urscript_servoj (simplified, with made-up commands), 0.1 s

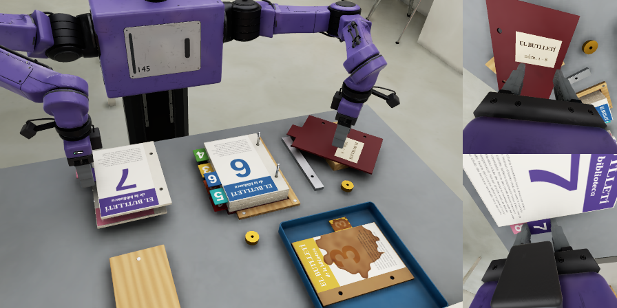R joints 142 61 41 127 -44 -92 -9, 403 -247 66, 0 -1 -100, 100 0 0, 43. L joints 97 80 91 110 -45 -120 -65, 451 387 76, 0 0 -100, 70 -71 0, 58. Torso joints 616. Base. Camera 1090 -183 726, -68 28 -68, 33 94 6
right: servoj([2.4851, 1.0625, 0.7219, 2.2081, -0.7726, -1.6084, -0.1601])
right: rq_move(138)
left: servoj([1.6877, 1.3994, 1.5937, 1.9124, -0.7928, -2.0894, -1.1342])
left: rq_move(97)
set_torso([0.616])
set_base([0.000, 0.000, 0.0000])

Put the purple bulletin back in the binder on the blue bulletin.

right: servoj([2.4588, 0.8536, 0.8208, 2.1614, -0.6673, -1.5300, -0.0942])
right: rq_move(165)
left: servoj([1.6872, 1.3999, 1.5936, 1.9117, -0.7935, -2.0882, -1.1362])
